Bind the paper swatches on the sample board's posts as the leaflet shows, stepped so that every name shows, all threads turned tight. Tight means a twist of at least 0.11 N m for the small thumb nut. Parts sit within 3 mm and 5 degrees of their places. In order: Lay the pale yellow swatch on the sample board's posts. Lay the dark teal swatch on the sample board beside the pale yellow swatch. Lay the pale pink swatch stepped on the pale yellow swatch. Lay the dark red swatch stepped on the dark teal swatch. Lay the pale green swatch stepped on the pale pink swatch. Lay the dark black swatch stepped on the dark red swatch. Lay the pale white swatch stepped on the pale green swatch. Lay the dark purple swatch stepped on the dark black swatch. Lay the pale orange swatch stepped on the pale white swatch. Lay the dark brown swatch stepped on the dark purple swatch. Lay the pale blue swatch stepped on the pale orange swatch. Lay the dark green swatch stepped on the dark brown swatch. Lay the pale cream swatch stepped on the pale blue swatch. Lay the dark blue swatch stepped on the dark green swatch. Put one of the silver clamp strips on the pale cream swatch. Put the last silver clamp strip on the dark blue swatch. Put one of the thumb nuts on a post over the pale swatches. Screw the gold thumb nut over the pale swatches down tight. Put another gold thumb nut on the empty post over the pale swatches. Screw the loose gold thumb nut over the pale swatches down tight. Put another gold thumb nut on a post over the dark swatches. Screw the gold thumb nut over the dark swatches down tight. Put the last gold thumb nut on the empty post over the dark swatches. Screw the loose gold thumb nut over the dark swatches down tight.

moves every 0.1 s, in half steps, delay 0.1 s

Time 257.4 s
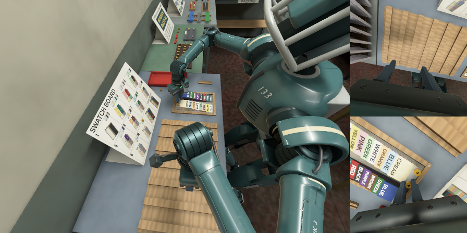C552 R498669412500600500409500458014e543607471 L506623289500600500512500599066e541595228

R500498500500614500500
R500498500500578500500
R500498500500532500500
hold
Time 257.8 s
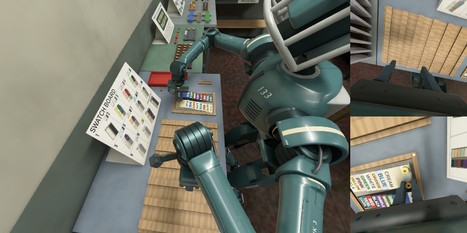C552 R498669412500600500401500514014e543609471 L506623289500600500512500599066e541595228

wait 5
R500496500
hold
hold
R500498500500500500510
R500498500500500500509
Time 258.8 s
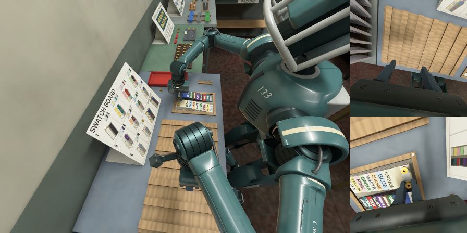C552 R498669412500600500401500514022e543609471 L506623289500600500512500599066e541595228

hold
hold
R500500500500496500500
R500500500500460500500
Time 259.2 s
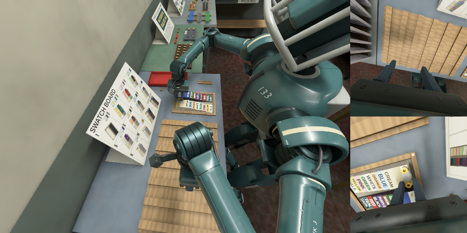C552 R498668412500600500400500509023e543609471 L506623289500600500512500599066e541595228

R500500500500412500500
R500500500500388500500e497490499
R500500500500384500500
R500500500502382499500
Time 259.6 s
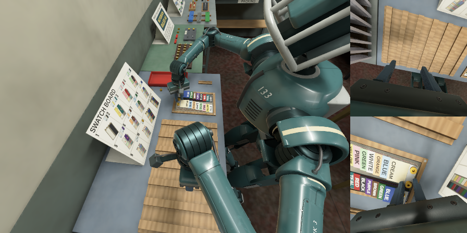C552 R498669412500600500426500432023e543607471 L506623289500600500512500599066e541595228

R500502500502382499500
R500500500500382500500
R500500500500382500500e501492502
R500500500500382500500
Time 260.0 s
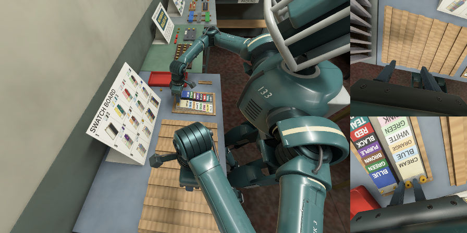C552 R498669412500600500496500400023e543606471 L506623289500600500512500599066e541595228

R500498500500382500500
R500500500500382500500
R500500500500382500500e497488499
R500500500500382500500
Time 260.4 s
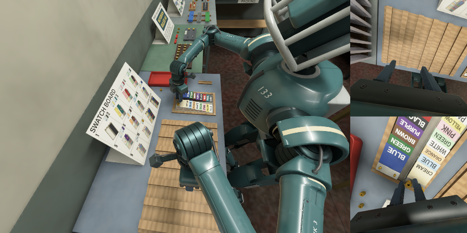C552 R498669412500600500576500435023e542605471 L506623289500600500512500599066e541595228

R500500500500382500500
R500500500502382499500
R500500500502382499500
R500500500500382500500
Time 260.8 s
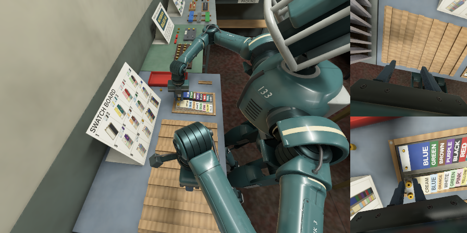C552 R498669412500600501598500519023e542604471 L506623289500600500512500599066e541595228

R500500500500382500500
R500500500500382500500e501490502
R500500500502382499500
R500498500502382499500
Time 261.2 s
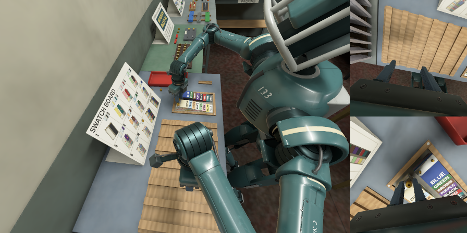C552 R498669412500600500546500589023e542603471 L506623289500600500512500599066e541595228

R500500500502382499500
R500500500500382500500
R500500500500386500486
R500500500502422499500e497490499
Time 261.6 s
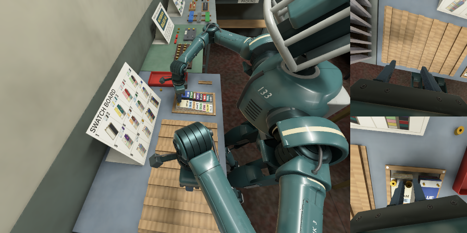C552 R498669412499600500454500589017e542603471 L506623289500600500512500599066e541595228

R500500500502470499500
R500500500500494500500
R500500500500504500500
R500500500500542500500
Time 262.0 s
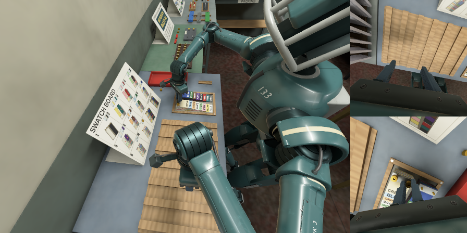C552 R498669412500600500449500586015e542601471 L506623289500600500512500599066e541595228

R500500500500588500500
R500500500498612501500
R500500500498616501500
R500500500498618501500
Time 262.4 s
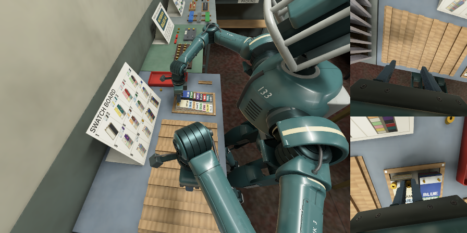C552 R498669412500600500523500597014e542603471 L506623289500600500512500599066e541595228

R500500500500618500500e501496502
R500500500500618500500
R500500500498618501500
R500500500498618501500
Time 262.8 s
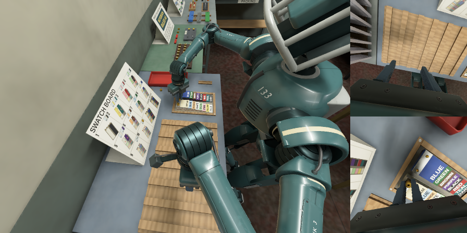C552 R498669412500600500595500532014e542603471 L506623289500600500512500599066e541595228

R500500500500618500500
R500500500500618500500
R500500500501618502500e500500500
R500500500501618502500
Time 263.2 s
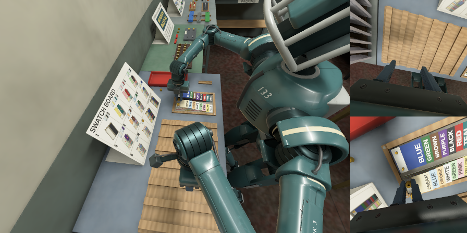C552 R498669412500600500590500456014e542605471 L506623289500600500512500599066e541595228

R500500500498618501500
R500500500498618501500
R500498500500618500500
R500498500500618500500e500500500
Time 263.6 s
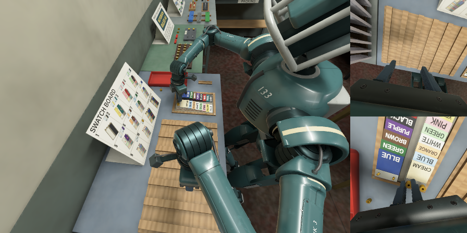C552 R498669412500600500521500402014e543606471 L506623289500600500512500599066e541595228

R500498500500618500500
R500498500500618500500
R500498500500618500500
R500498500500618500500e500500500
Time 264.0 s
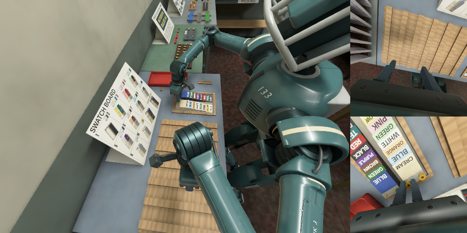C552 R498669412500600500428500431014e543607471 L506623289500600500512500599066e541595228

R500498500500618500500
R500498500500618500500
R500498500501614502500
R500498500501576502500
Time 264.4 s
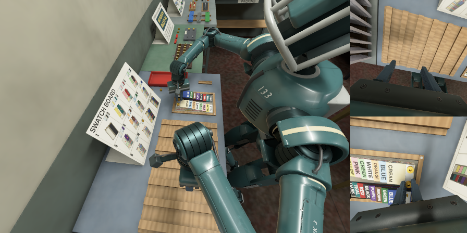C552 R498669412500600500400500501014e543608471 L506623289500600500512500599066e541595228

R500498500498530501500
hold
hold
R500498500500500500510
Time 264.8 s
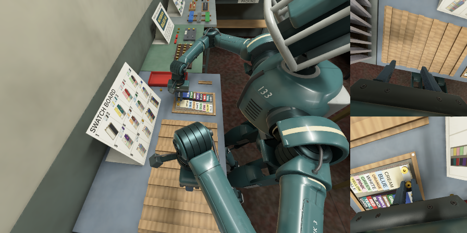C552 R498669412500600499401500514014e543609471 L506623289500600500512500599066e541595228

R500498500500500500509
R500500500
hold
R500502500500482500500
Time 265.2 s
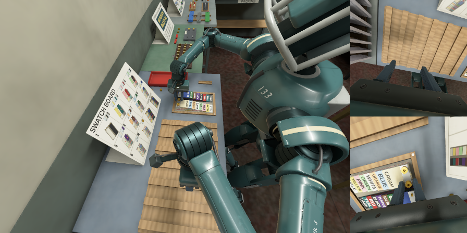C552 R498668412500600499401500514023e543609471 L506623289500600500512500599066e541595228

R500500500502436499500e498492501
R500500500502398499500
R500500500500384500500
R500500500500382500500
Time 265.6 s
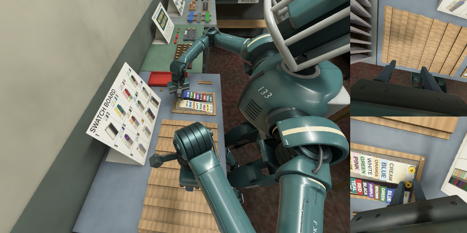C552 R498669412500600500413500451023e543608471 L506623289500600500512500599066e541595228

R500500500502382499500e498490501
R500500500502382499500
R500500500500380500500
R500500500500380500500
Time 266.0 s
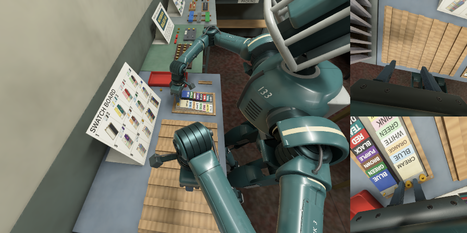C552 R498669412500600500485500401023e543606471 L506623289500600500512500599066e541595228

R500500500500382500500
R500500500500382500500e501490502
R500500500500382500500
R500500500502382499500
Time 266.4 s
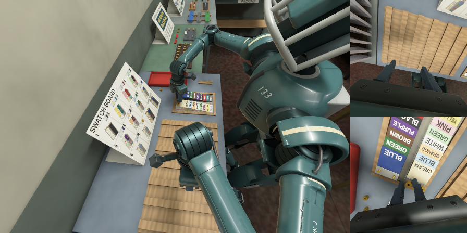C552 R498669412500600500568500427023e543605471 L506623289500600500512500599066e541595228

R500500500502382499500
R500500500500382500500
R500500500500382500500
R500500500502382499500e497492499
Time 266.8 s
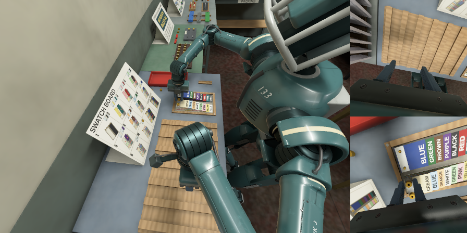C552 R498669412500600500600500508023e543605471 L506623289500600500512500599066e541595228

R500500500502382499500
R500500500499382498500
R500500500499382498500
R500498500500382500500e501490502
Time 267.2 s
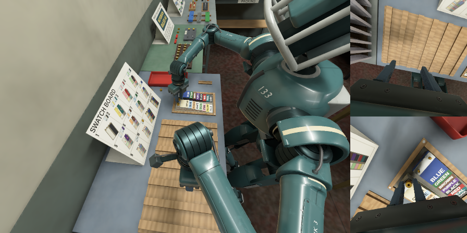C552 R498669412500600500556500583023e542604471 L506623289500600500512500599066e541594228

R500500500502382499500
R500500500502382499500
R500500500500382500500
R500500500500400500486
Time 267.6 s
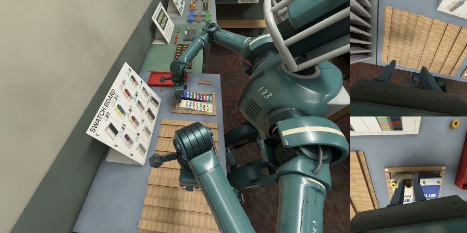C552 R498669412500600500469500595023e542602471 L506623289500600500512500599066e541595228

R500500500500448500500
R500500500500486500500
hold
R500500500500518500500
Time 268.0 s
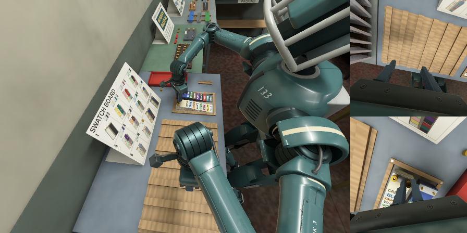C552 R498669412500600500449500586015e542602471 L506623289500600500512500599066e541595228

R500500500500566500500e497498497
R500500500500604500500
R500500500500616500500
R500500500500618500500
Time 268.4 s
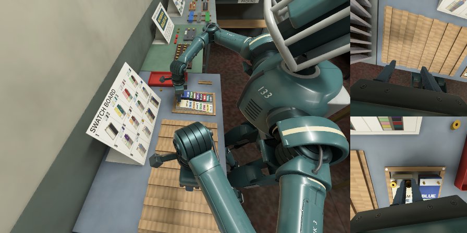C552 R498669412500600500512500599015e542603471 L506623289500600500512500599066e541595228

R500500500498618501500e500498500
R500500500498616501500
R500500500500618500500
R500500500500618500500
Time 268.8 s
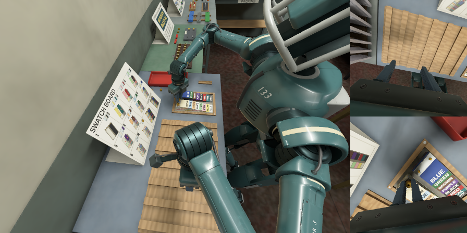C552 R498669412500600500585500553015e542603471 L506623289500600500512500599066e541595228

R499500498500618500500
R499500498499618503500
R499500498499618503500e503502501
R500500500498618501500
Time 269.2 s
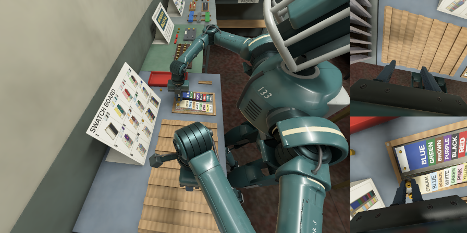C552 R498669412500600500590500456014e542605471 L506623289500600500512500599066e541595228

R500500500500618500500
R500500500500618500500
R500500500500618500500e500502500
R500500500500618500500
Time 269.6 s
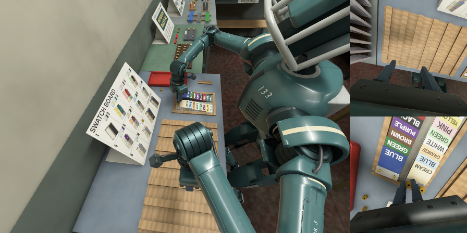C552 R498669412500600500532500405014e543606471 L506623289500600500512500599066e541594228

R500500500500618500500
R500500500498618501500e503504501
R500500500499620503500
R500498500500618500500
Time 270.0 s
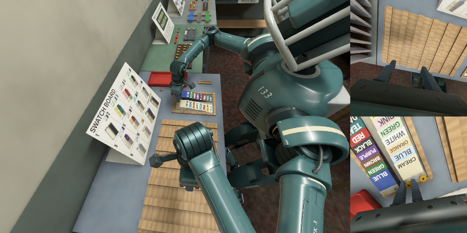C552 R498669412500600500445499416014e543607471 L506623289500600500512500599066e541595228

R501498502500618500500e500500500
R500498500500618500500
R500498500500618500500
R500498500498600501500
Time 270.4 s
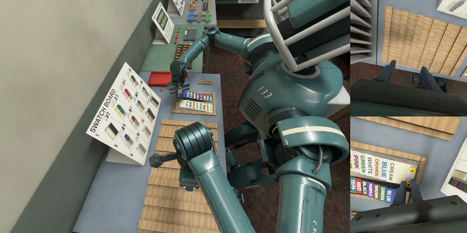C552 R498669412500600500400500500014e543608471 L506623289500600500512500599066e541595228

R500498500498554501500
hold
hold
R500498500500500500510
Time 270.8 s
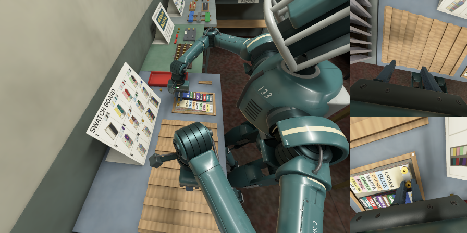C552 R498669412500600500401500515014e543609471 L506623289500600500512500599066e541595228

R500498500500500500509
hold
hold
R500502500500496500500
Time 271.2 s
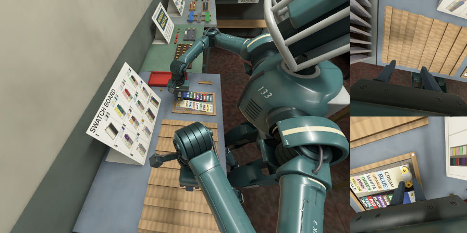C552 R498668412500600500401500514023e543608471 L506623289500600500512500599066e541595228

R500502500500462500500
R500500500502418499500
R500500500502396499500e495488497
R500500500500392500500
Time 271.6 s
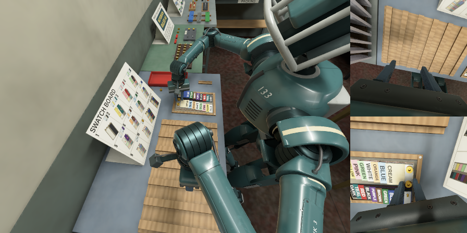C552 R498669412500600500407500464023e543607471 L506623289500600500512500599066e541595228

R500500500500390500500
R500500500500390500500
R500500500500390500500
R500500500500390500500
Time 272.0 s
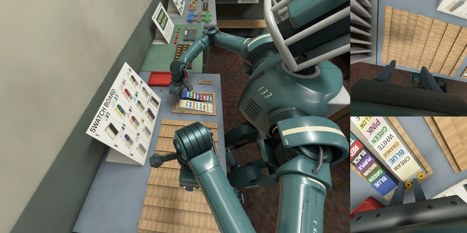C552 R498669412500600500474500403023e543607471 L506623289500600500512500599066e541595228

R500500500502390499500e498490501
R500500500502390499500
R500498500500390500500
R500500500500390500500
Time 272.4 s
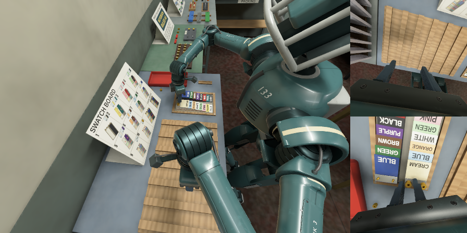C552 R498669412500600500555500416023e542605471 L506623289500600500512500599066e541595228

R500500500500392500500
R500500500500392500500
R500500500500390500500e501490502
R500500500500390500500
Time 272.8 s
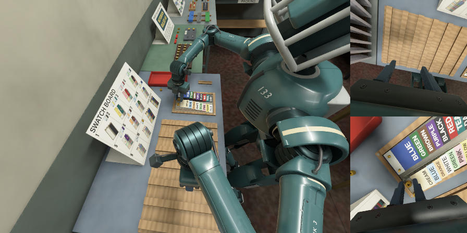C552 R498669412500600500597500474023e542604471 L506623289500600500512500599066e541595228

R500500500502390499500
R500500500502390499500
R498500501500390500500
R500500500500390500500
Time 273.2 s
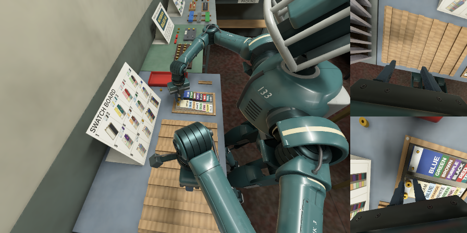C552 R498669412500600500584500555023e542604471 L506623289500600500512500599066e541595228

R500500500500392500500e497492497
R500500500502392499500
R500500500502390499500
R500500500502390499500
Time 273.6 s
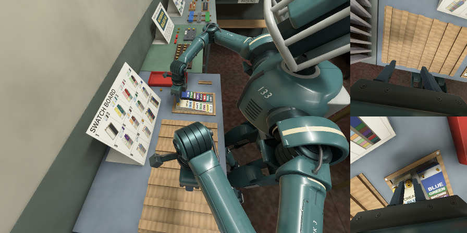C552 R498669412500600500505500600023e542603471 L506623289500600500512500599066e541595228

R500500500500390500500
R500500500500394500500e500494500
R500500500502428499500
R500498500502472499500
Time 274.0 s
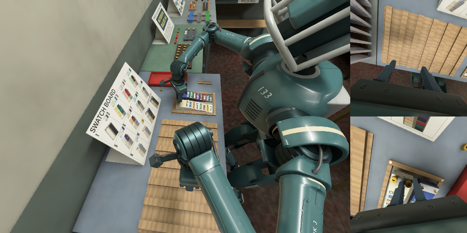C552 R498669412500600500445499584023e542602471 L506623289500600500512500599066e541595228

hold
R500500500500500500477
hold
hold
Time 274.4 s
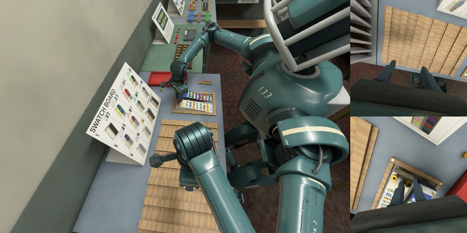C552 R498669412500600500445499583015e542602471 L506623289500600500512500599066e541595228

hold
R500500500500504500500
R500500500498538501500
R500500500498582501500
